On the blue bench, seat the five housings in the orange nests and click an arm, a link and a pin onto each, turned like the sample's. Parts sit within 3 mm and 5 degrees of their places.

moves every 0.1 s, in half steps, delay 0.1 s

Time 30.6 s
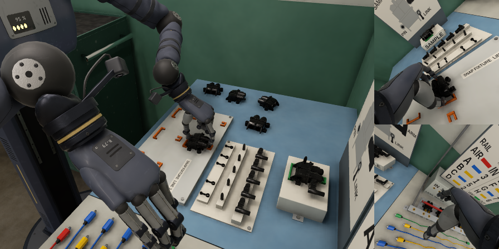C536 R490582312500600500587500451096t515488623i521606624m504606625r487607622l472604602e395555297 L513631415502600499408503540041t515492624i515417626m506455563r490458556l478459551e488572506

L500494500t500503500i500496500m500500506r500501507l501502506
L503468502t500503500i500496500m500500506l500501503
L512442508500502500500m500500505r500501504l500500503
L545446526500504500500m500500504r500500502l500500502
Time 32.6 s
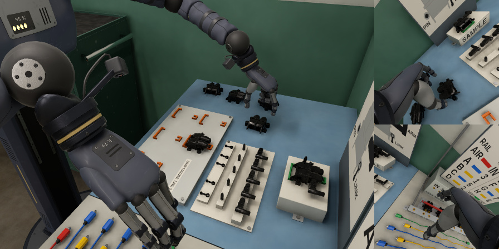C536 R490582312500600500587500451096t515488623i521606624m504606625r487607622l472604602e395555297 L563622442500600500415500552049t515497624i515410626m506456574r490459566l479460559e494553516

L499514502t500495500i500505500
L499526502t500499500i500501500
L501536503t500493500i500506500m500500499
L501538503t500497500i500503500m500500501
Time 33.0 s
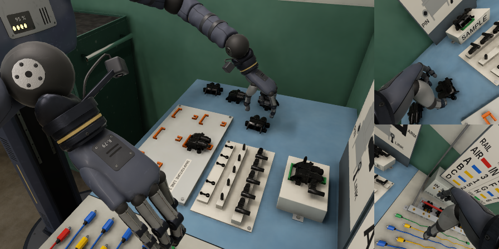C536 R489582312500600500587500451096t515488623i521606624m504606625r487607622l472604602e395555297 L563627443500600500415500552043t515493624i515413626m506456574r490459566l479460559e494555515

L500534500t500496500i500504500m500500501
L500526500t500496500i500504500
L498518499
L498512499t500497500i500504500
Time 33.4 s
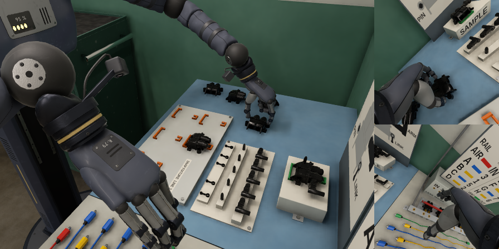C536 R490582312500600500587500451096t515488623i521606624m504606625r487607622l472604602e395555297 L563633443500600500415500552036t515488624i515419626m506456575r490459566l479460559e493557513

Lt500501500i500500499
Lt501493499i501508499m500500498r500500499l500500499
Lt501484498i501516498m500500497r500500497l500500497
Lt501478497i502522497m500500497
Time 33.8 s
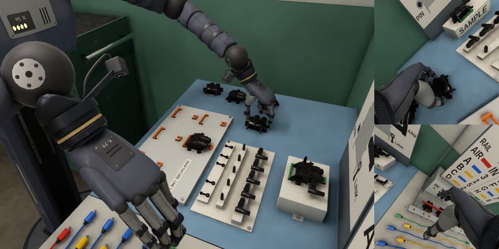C536 R490582312500600500587500451096t515488623i521606624m504606625r487607622l472604602e395555297 L563634443500600500415500552033t515487624i515421625m506456573r490459565l479460558e493558513

Lm500500497r500500497l500500497
Lt501477496i502523496m500500497r500500497
Lm500500497l501499498
Lm500500497r499500497l501499498
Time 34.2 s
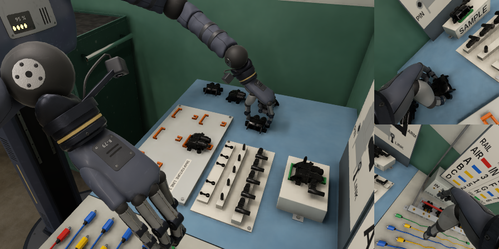C536 R490582312500600500587500451096t515488623i521606624m504606625r487607622l472604602e395555297 L563634443500600500415500552033t515486624i515421625m506456569r491460561l479460555e493558513

L499496502
L493468500500504500500m500500497r500499497l500500498
L482436495500512500500
L451428486500528500500m500500497r500499498l500500498
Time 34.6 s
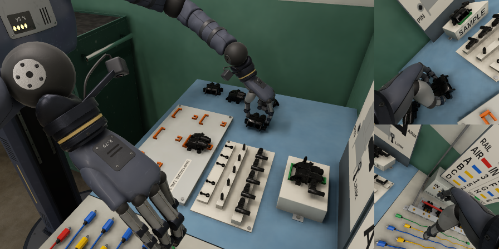C536 R490582312500600500587500451096t515488623i521606624m504606625r487607622l472604602e395555297 L562627442500600500417500555033t515486624i515421625m506456566r490459558l479459553e493554516

L419442481500544500500
L399464478499556502500
L390484476499560502500m500499498r499499499l500499499
L389496475499562502500
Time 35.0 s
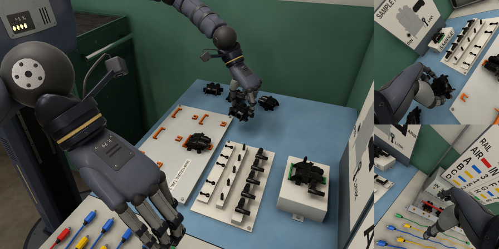C536 R489582312500600500587500451096t515488623i521606624m504606625r487607622l472604602e395555297 L539618437501600500447500585033t515486624i515421625m506456563r490458556l478459551e490546524

L389500475501562503500e495478514
L388502472499562502500e498488506
L388500472499564502500
L387502474499564502500
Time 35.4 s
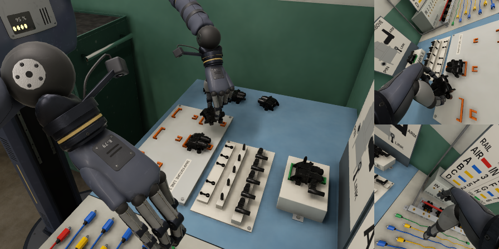C536 R490582312500600500587500451096t515488623i521606624m504606625r487607622l472604602e395555297 L518618433500600500485500599033t515486624i515421625m506455562r490458556l478458551e489544526

L389502475500562500500
L390504474500562500500
L394510474501558503500
L421528480501544503500
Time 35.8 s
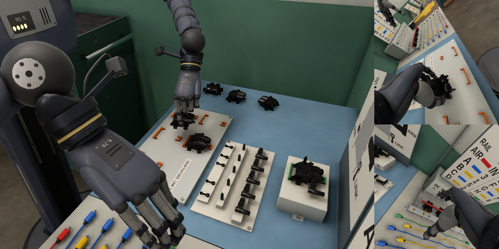C536 R490582312500600500587500451096t515488623i521606624m504606625r487607622l472604602e395555297 L495619427501600500529500596033t515486624i515421625m506455562r490458556l478458551e490547523

L452542489499526502500
L481532497499512502500
L496512499
hold
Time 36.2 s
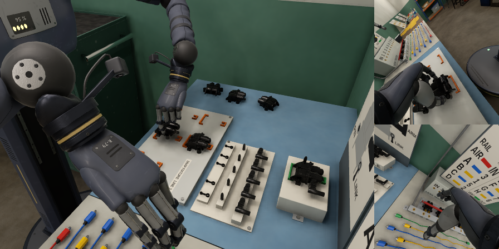C536 R490582312500600500587500451096t515488623i521606624m504606625r487607622l472604602e395555297 L489625426500600500541501591033t515486624i515421625m506455562r490458556l478458551e490552520

hold
L500508500
L500518500
L500520500498502499500
L500516500
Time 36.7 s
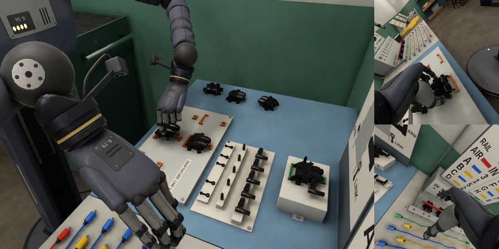C536 R490582312500600500587500451096t515488623i521606624m504606625r487607622l472604602e395555297 L489628426500600499542501591033t515486624i515421625m506455562r490458556l478458551e490553520

L500514500500500500500
L498512499
L498508499
hold
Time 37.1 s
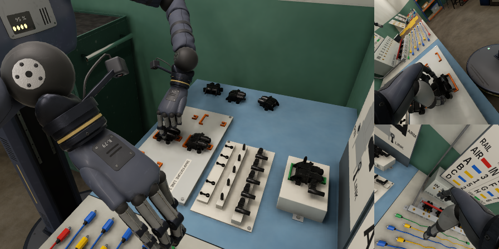C536 R489582312500600500587500451096t515488623i521606624m504606625r487607622l472604602e395555297 L489631425500600499542501591033t515486624i514421625m506455562r490458556l478458551e490554519

hold
L502500501t500489499i502512499
L502498501t500501500i500501500
L500496500t500502500i500499500
L500496500t500502500i499498500
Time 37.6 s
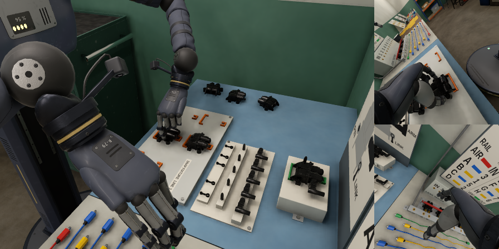C536 R490582312500600500587500451096t515488623i521606624m504606625r487607622l472604602e395555297 L489630426500600499542501591035t515488624i515420626m506455562r490458556l478458551e490554519

L500496500t500503500i500497500
Lt500506500i500493500m500501503r500501502l500501501
Lt500505500m500502507r501503503l501503503
Lm500502507r500501506l501502505
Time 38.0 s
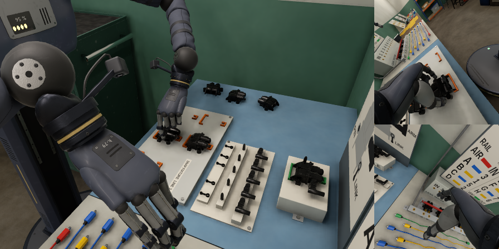C536 R490582312500600500587500451096t515488623i521606624m504606625r487607622l472604602e395555297 L489630426500600499542501591042t515493624i514414626m506456564r490459557l478459551e490554520

L499494502t500503500i500496500m500500506r500500504
L503466507500496500500m500499505r500500503l500500502
L509440518500488500500m500499504r500500502l500500502
L528448555500468500500r500500502
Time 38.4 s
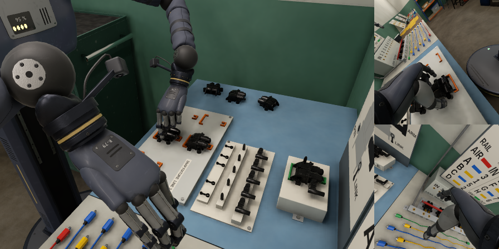C536 R490582312500600500587500451096t515488623i521606624m504606625r487607622l472604602e395555297 L490623427500600499538501592048t515496624i514410626m506456573r490460563l478461556e489549523

L545474591500448500500r500500502
L556492610500438500500r500500502l501500502
L559498613500434500500r500500502
L558500610502434501500l500500502
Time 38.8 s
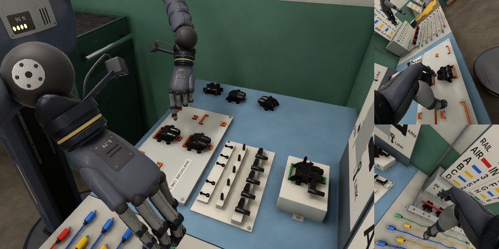C536 R489582312500600500587500451096t515488623i521606624m504606625r487607622l472604602e395555297 L501620449500600499496501600049t515496624i514409626m506456574r490460565l479461559e479531537

L557500609502436501500l500500501
L558500610500436500500
L557502611500434500500
L556500610501436498500
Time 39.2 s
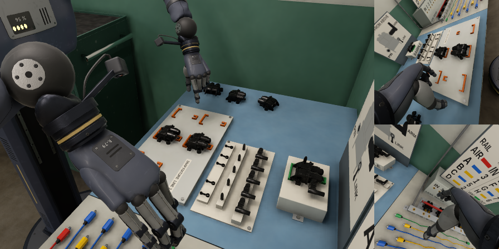C536 R489582312500600500587500451096t515488623i521606624m504606625r487607622l472604602e395555297 L512620469500600499455501589049t515496624i514409626m506456574r490460566l479461560e471517542

L555498608500438500500
L556498606500436500500
L556502606502436501500
L549508591502444501500
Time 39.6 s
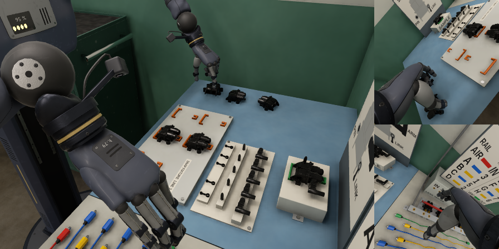C536 R489582312500600500587500451096t515488623i521606624m504606625r487607622l472604602e395555297 L525620495500600500416500555049t515496624i514409626m506456574r490460566l479461560e462516546

L537516571500458500500
L522512539501476498500
hold
hold
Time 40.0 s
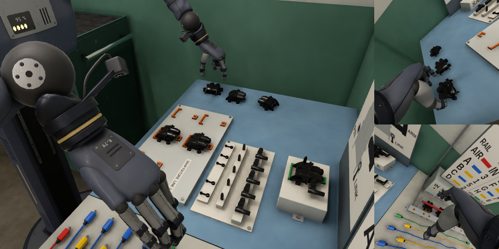C536 R490582312500600500587500451096t515488623i521606624m504606625r487607622l472604602e395555297 L530622505500600500407500537049t515496624i514409626m506456574r490460566l479461560e460519547

L498498499500500500500
hold
hold
L500514500t500499500i500502500
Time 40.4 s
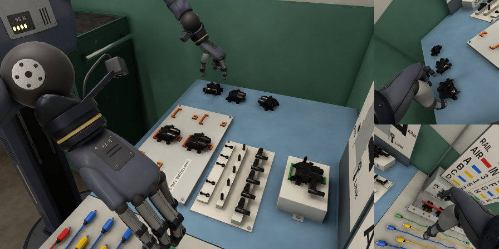C536 R490582312500600500587500451096t515488623i521606624m504606625r487607622l472604602e395555297 L530622505500600500407500537049t515496624i514409626m506456574r490460566l479461560e460519547

L500528500t501495500i501504500
L500536500t500499500i500501500
L500536500t500494500i500505500l500500499
L500534500t500497500i500503500l501500500
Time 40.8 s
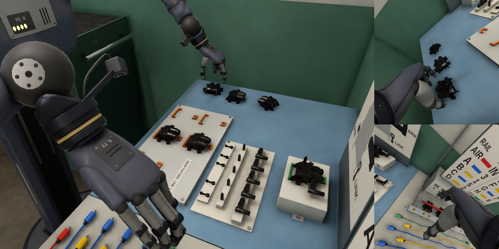C536 R490582312500600500587500451096t515488623i521606624m504606625r487607622l472604602e395555297 L530628505500600500407500537045t515494624i515412626m506456574r490460566l479461560e462523546

L500528500t500496500i500504500
L500518500t500496500i500504500l500500501
L500510500i500504500
L500504500t500496500i500505500
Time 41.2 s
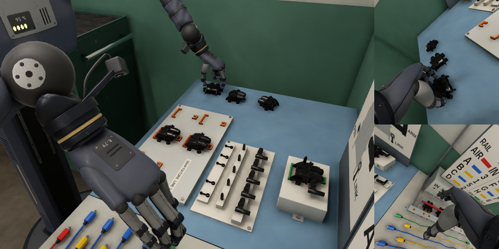C536 R490582312500600500587500451096t515488623i521606624m504606625r487607622l472604602e395555297 L530633505500600500407500537037t515489624i515418626m506456574r490460566l479461560e464526545

Li500505500
Lt500498500i500503500
Lt501490499i501511499m500500498r500500498l500500498
Lt501481497i502519497m500500497r500500497l501500497
Lt501479496i502521496m500500497r500500497
Lt502477496i503523496m500500497r500500497l501499497
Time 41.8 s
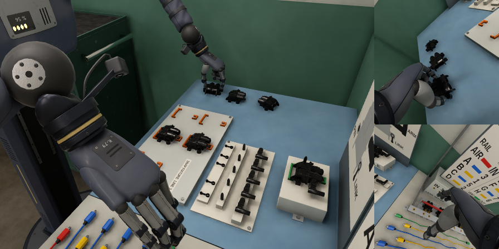C536 R490582312500600500587500451096t515488623i521606624m504606625r487607622l472604602e395555297 L530634505500600500407500537033t515486624i515421625m506456572r490460564l479461558e464526545

Lm500500497r500500497
L498494499500502500500t501477496m500500497r500500497l501500498
L496468492500506500500m500500497r500500497l500500498
Re500500500 L493440486500512500500e476466510
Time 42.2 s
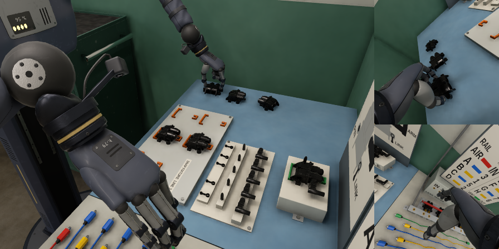C536 R490582312500600500587500451096t515488623i521606624m504606625r487607622l472604602e395555297 L530632504500600500408500538032t515486624i516421626m506456568r490460560l479460555e463524545

L486442478500522500500t502477496m500500497r500499497l500500498e479462505
L483460469500530500500e496466499
L479474464500532500500m500500497l500499498e513466492
L481480463500532500500e520462489
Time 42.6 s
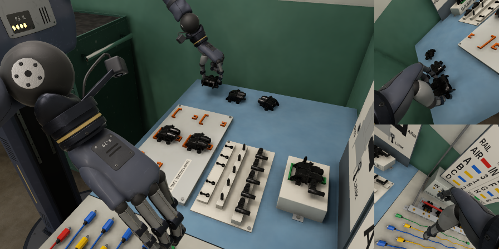C536 R489582312500600500587500451096t515488623i521606624m504606625r487607622l472604602e395555297 L526621498500600500417500556032t515486624i516421626m506456564r490459557l479460552e462517546

L481486468500530500500m500499499r499499499e525472485
L483492472500526500500e513490492
Re500496500 L485496475500524500500t503477496r500498499l500499499e503506499
L486496474499524502500
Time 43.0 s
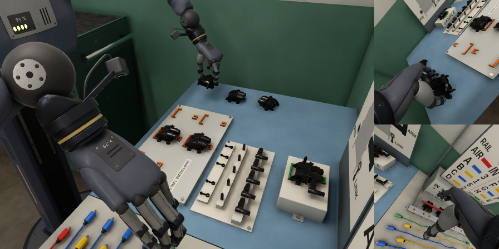C536 R490582312500600500587500451096t515488623i521606624m504606625r487607622l472604602e395555297 L523619493500600500428500569033t515486624i516421626m506455563r490458556l478459551e464513544

L485500473499526502500
L481498463500534500500
L470498448500548500500
L462498435500560500500
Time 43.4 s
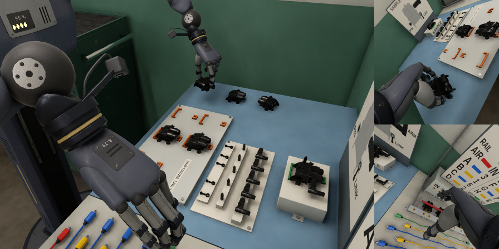C536 R490582312500600500587500451096t515488623i521606624m504606625r487607622l472604602e395555297 L519619486500600500445500584033t516486624i516421626m506455563r490457556l478458551e464517545

L461498430500564500500
L461500430500566500500
L462500431499566502500
L462502431499566502500
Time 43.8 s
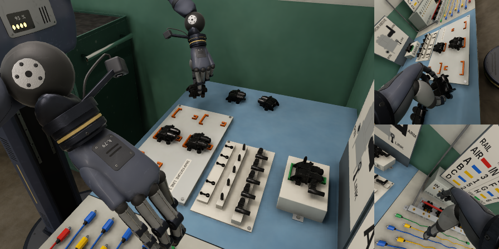C536 R490582312500600500587500451096t515488623i521606624m504606625r487607622l472604602e395555297 L510619469500600500496500600033t516486624i516421626m506455563r490457556l478458551e472523542

L462504431500564500500
L465516438500556500500
L475536454500542500500
L485540473500526500500
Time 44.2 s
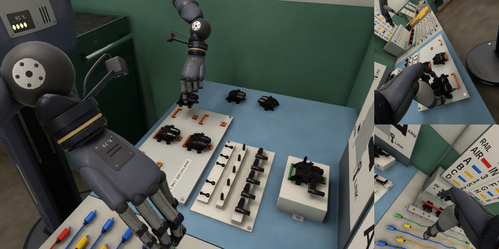C536 R489582312500600500587500451096t515488623i521606624m504606625r487607622l472604602e395555297 L503623457500600500537500593033t516486624i516421626m506455563r490457556l478458551e483530534

L493524488
hold
hold
L499498502
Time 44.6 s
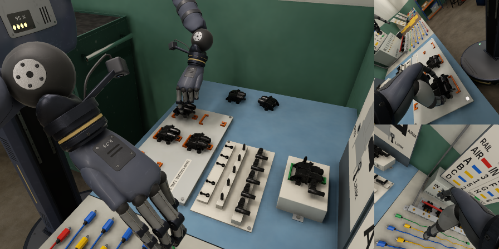C536 R490582312500600500587500451096t515488623i521606624m504606625r487607622l472604602e395555297 L502626455500600500541500591033t516486624i516421626m506455563r490457556l478458551e485532532

hold
hold
L502508501498500499500
L502516501498500496500
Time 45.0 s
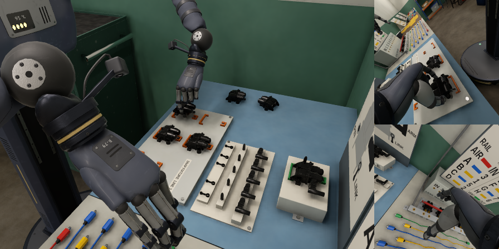C536 R490582312500600500587500451096t515488623i521606624m504606625r487607622l472604602e395555297 L502626455500600500541500591033t516486624i516421626m506455563r490457556l478458551e485532532

L502518501
L500516500
L500514500
L500514500
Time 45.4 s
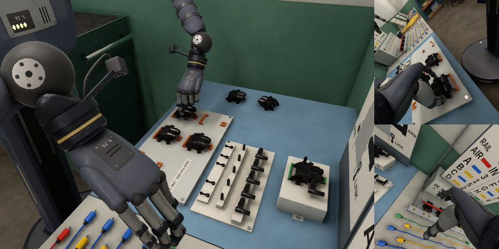C536 R490582312500600500587500451096t515488623i521606624m504606625r487607622l472604602e395555297 L503630455502600499541500591033t516486624i516421626m506455563r490457556l478458551e485534531

hold
L499504502
hold
hold
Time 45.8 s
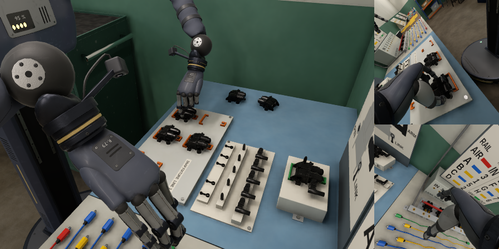C536 R490582312500600500587500451096t515488623i521606624m504606625r487607622l472604602e395555297 L503631455502600499541500591033t516486624i515421625m506455563r490457556l478458551e486534531

L499500502t501487498i500513498
L499498502t500499500i500501500
L500496500t500501500i500499500
L500494500t500503500i501498500
L500496500t500503500i500497500
Lt500506500i500494500m500501502r500501502l500501501
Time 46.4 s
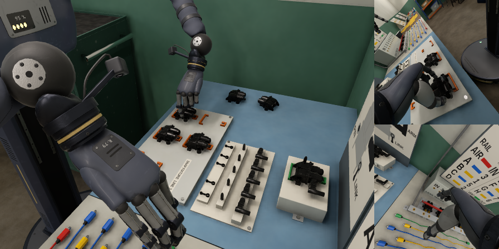C536 R490582312500600500587500451096t515488623i521606624m504606625r487607622l472604602e395555297 L503630455502600499541500591038t516489624i516418625m506455563r490457556l478458551e485534531

Lm500501506r500502504l500501503
Lm500502507r500501503l501502506
L500494500t500504500i500497500m500500506r500501506
L505466503i500497500m500500505l500500502
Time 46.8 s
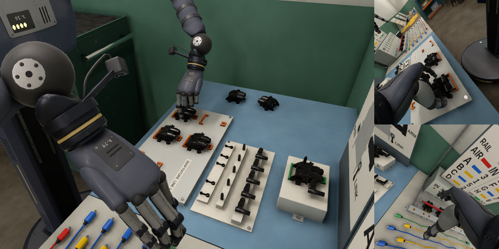C536 R490582312500600500587500451096t515488623i521606624m504606625r487607622l472604602e395555297 L503629456501600499541500591046t516495624i515412626m506457571r490459562l479461556e485533531

L515440510l500500502
L546448531500498500500m500500502r500500502
L579472554r500500502
L598490566501498503500m500500501l500500502
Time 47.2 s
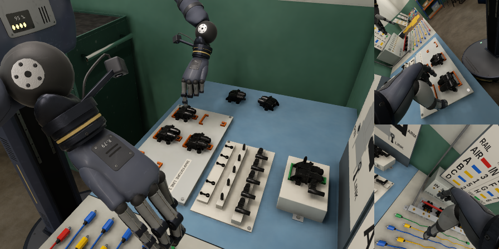C536 R489582312500600500587500451096t515488623i521606624m504606625r487607622l472604602e395555297 L512620462502600499540500592048t515497624i515410626m506457574r490459565l478461558e482530534

L602500567r500501502
L602502567502498501500
L599500567l501500501
L599500567500498500500
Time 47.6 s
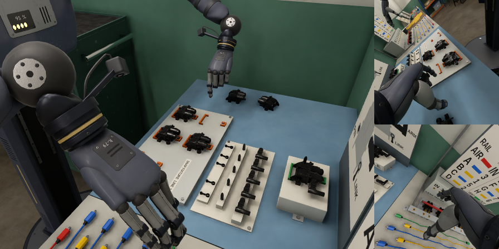C536 R490582312500600500587500451096t515488623i521606624m504606625r487607622l472604602e395555297 L536620478500600499539501592048t515497624i515410626m506457574r490460566l479461560e487533530

L596502565500498500500
L579510554503498499500
L560516540503498499500
L531514521
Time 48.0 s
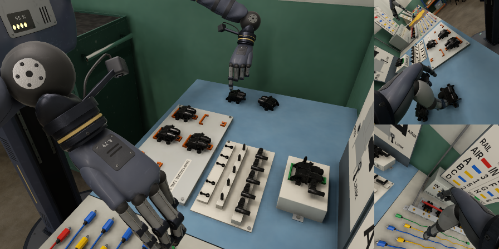C536 R490582312500600500587500451096t515488623i521606624m504606625r487607622l472604602e395555297 L551622488500600499538501593048t515497624i515410626m506457574r490460567l479461560e495539521

L510504507
hold
hold
L500514500t500499500
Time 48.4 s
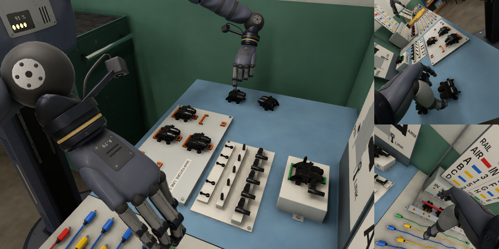C536 R489582312500600500587500451096t515488623i521606624m504606625r487607622l472604602e395555297 L552622489500600499537501593048t515497624i515410626m506457574r490460567l479461560e495540519

L500528500t500494500i500506500m500500499r500499499l500500499
L500538500t500499500i499500500m500499500
L499538502t500493500i500507500m500500499
L500534500t500497500i500503500m500500501e510514482
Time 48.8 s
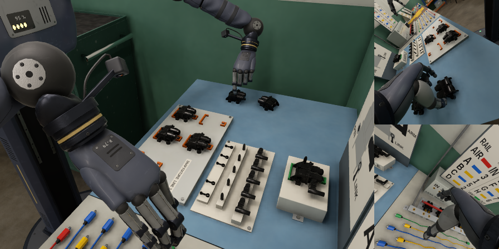C536 R490582312500600500587500451096t515488623i521606624m504606625r487607622l472604602e395555297 L552629489500600499537501593043t515493624i515413626m506456574r491459566l479461559e497544516

L499526502t499496500i500504500l500500501
L500518500t500496500i500504500
L500512500t500496500i500505500
Lt500497500
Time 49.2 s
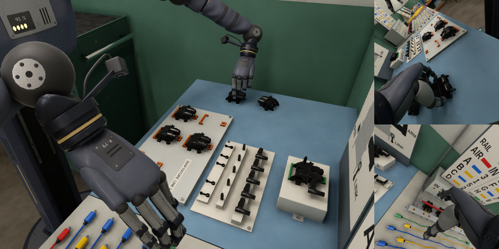C536 R490582312500600500587500451096t515488623i521606624m504606625r487607622l472604602e395555297 L552633489500600500537500593035t515488624i515419626m506457575r490459566l479461560e498546514

hold
Lt501490499i501511499m500500497r500500498l500500498
Lt501481497i502519497r500500497
Lt501479497i502521496m500500497l501500497
Lt501477496i502523495m500500497r499500497
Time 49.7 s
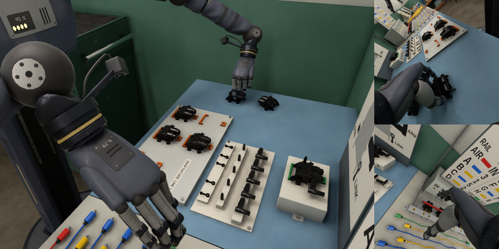C536 R490582312500600500587500451096t515488623i521606624m504606625r487607622l472604602e395555297 L552634489500600500537500593032t515486624i515421625m506456571r491459563l479461557e498546514

Lm500500497r499500497l501499498
Li502522496m500500497r500500497l500500498
L498494499m500500497r500500497l500500498
L496468495
